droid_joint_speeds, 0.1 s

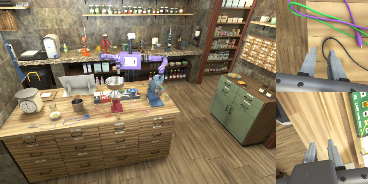R joints 117 35 82 88 72 120 100, 518 -137 237, -1 3 -100, 100 3 0, 27. L joints 129 81 48 104 -55 -101 -124, 463 438 66, 2 0 -100, 7 -100 0, 27. Torso joints 759. Base. Camera 2428 117 1128, -85 0 -53, 0 100 1

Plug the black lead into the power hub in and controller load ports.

[-0.01, 0.00, 0.00, -0.01, 0.00, 0.00, -0.01, 0.72, 0.01, -0.02, 0.00, -0.02, 0.02, -0.01, 0.00, 0.71, 0.000, 0.000, 0.000, 0.00]
